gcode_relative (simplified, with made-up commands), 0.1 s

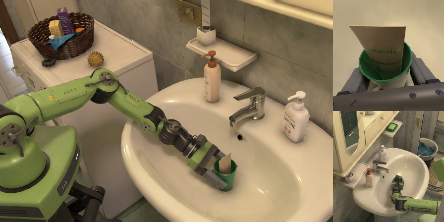R 577 133 730, 80 -39 -46, -44 -90 0, 69. Camera 545 -532 1561, -15 75 -64, 99 11 -10

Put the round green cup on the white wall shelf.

G91 G1 X-0.3 Y0.7 Z6.9 A0.0 B0.0 C0.5 S66.4
